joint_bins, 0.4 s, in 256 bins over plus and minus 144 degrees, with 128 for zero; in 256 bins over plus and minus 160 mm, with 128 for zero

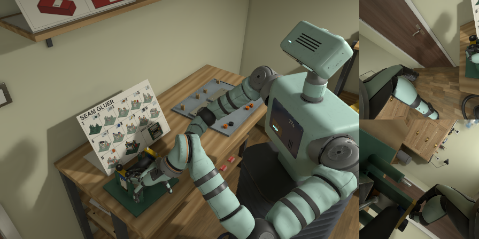R joints 44 26 -51 89 -10 -63 14, 626 -112 151, 80 -54 -24, 56 83 1, 9, tips 13 24 104, 13 54 105, 5 37 58. L joints 65 31 -31 98 81 -128 94, 559 110 292, 0 0 -100, -100 0 0, 81, tips 13 10 103, 18 -89 104, 3 -90 105. Torso joints 311. Base. Camera 608 659 992, -18 -77 -61, -97 23 0

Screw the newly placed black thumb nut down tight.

129 121 131 122 126 117 132 0 128 128 128 128 128 128 128 128 127 128 128 128 128 128 128 128 255 128 128 128 128 128 128 128 128 128 128 128 128 128
